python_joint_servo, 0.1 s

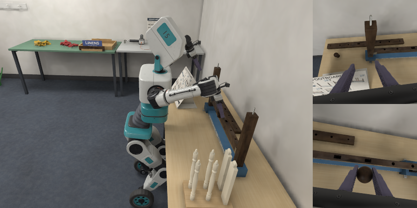R joints 119 25 -112 105 -89 75 80, 504 -105 213, 35 -10 -93, -4 -100 9, 44. L joints 145 72 -100 123 -77 100 55, 399 323 398, 50 5 -87, 9 -100 0, 65. Torso joints 266. Base. Camera 36 -1308 958, 1 87 -49, 100 0 3
right.servo_j([2.075, 0.429, -1.961, 1.837, -1.549, 1.313, 1.388])
right.gripper.move(0.044)
left.servo_j([2.538, 1.254, -1.745, 2.144, -1.352, 1.743, 0.967])
left.gripper.move(0.065)
torso.move(0.266)
base.move(0.000, 0.000, 0.000)

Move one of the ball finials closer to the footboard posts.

right.servo_j([2.037, 0.422, -1.977, 1.956, -1.613, 1.270, 1.528])
right.gripper.move(0.034)
